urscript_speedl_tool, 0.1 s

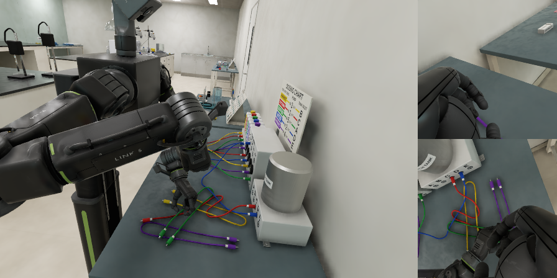R -9 261 497, -19 32 93, 41 89 -22, 11, tips 14 23 90, 15 56 92, 5 36 63, -9 34 55, -18 33 50. L -45 529 552, -15 88 -45, -85 12 52, 11, tips 14 -23 91, 14 -56 92, 6 -37 62, -9 -34 55, -18 -33 50. Base. Camera 628, 4 41 91, 100 -9 0

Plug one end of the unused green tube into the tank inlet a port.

speedl(in_tool([0.000, 0.000, 0.000, 0.00, 0.00, 0.00]), a=5) # right
rq_move(220) # right
set_thumb([0.000, 0.000, 0.000]) # right
set_index([0.000, 0.000, 0.000]) # right
set_middle([0.000, 0.000, 0.000]) # right
set_ring([0.000, 0.000, 0.000]) # right
set_little([0.000, 0.000, 0.000]) # right
speedl(in_tool([-0.012, 0.013, 0.008, -0.06, -0.02, -0.11]), a=5) # left
rq_move(220) # left
set_thumb([0.000, 0.000, 0.000]) # left
set_index([0.000, 0.000, 0.000]) # left
set_middle([0.000, 0.000, 0.000]) # left
set_ring([0.000, 0.000, 0.000]) # left
set_little([0.000, 0.000, 0.000]) # left
set_base([0.000, 0.000, 0.00])
